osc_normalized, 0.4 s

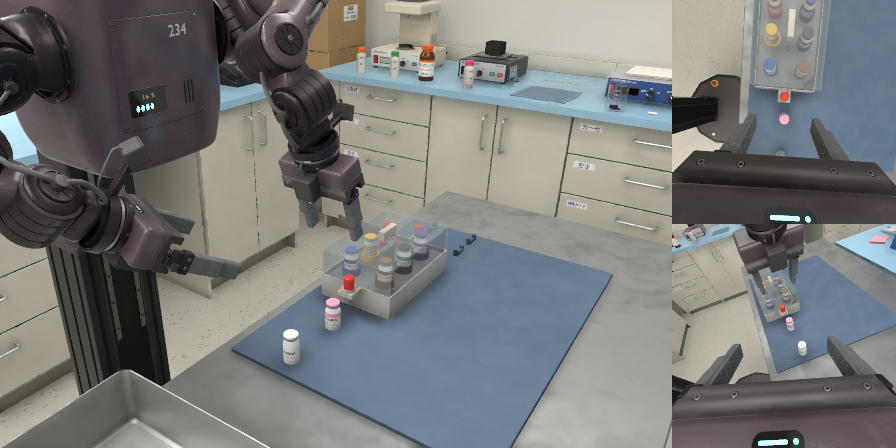R 351 -143 1072, 19 84 -51, 95 -28 -11, 110. L 400 67 1034, 1 31 -95, 100 -1 1, 70. Base. Camera 868 -600 1420, -52 74 -43, 82 57 0

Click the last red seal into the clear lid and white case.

done
